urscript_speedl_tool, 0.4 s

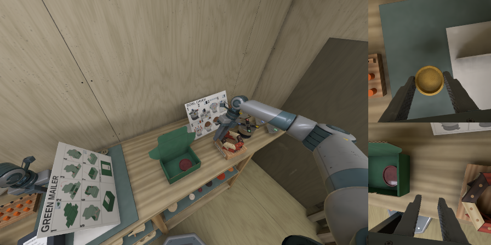R 214 595 508, -28 95 -12, 87 31 38, 34. L -673 693 250, -11 98 18, 87 0 49, 57. Base. Camera 777, 0 67 74, 100 0 0

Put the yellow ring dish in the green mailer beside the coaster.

speedl(in_tool([0.000, 0.000, 0.000, 0.00, 0.00, 0.00]), a=5) # right
rq_move(187) # right
speedl(in_tool([0.016, -0.017, -0.253, 0.00, 0.00, 0.00]), a=5) # left
rq_move(157) # left
set_base([0.000, 0.000, 0.000])
